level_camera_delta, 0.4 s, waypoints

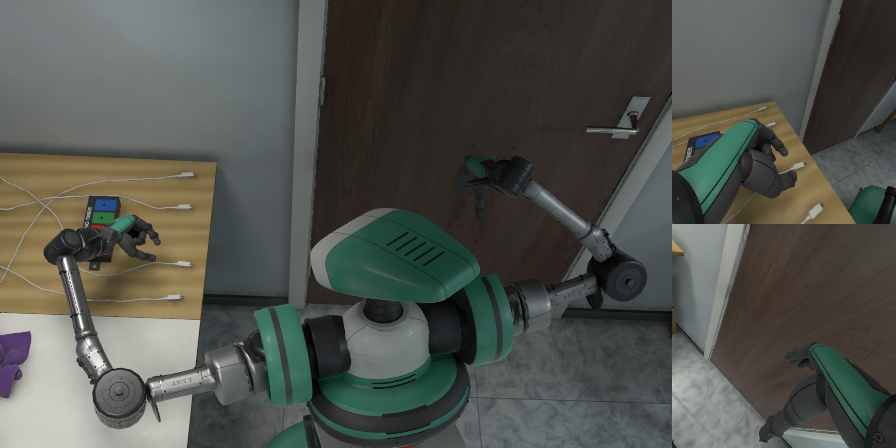R 393 1520 1076, 0 100 -1, -24 1 97, 96, tips 15 -12 123, 21 106 124, 4 106 125, -13 107 122, -28 104 102. L -295 1609 962, 64 76 -8, -13 1 -99, 13, tips 15 -27 124, 15 -66 125, 6 -44 75, -10 -40 66, -21 -39 60. Base. Camera 2500, 5 84 54, 100 -6 0

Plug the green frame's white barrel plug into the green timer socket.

R500500500 L542580525500497500501t500500500i499500500m500500500r500500500l500500500 B500500500
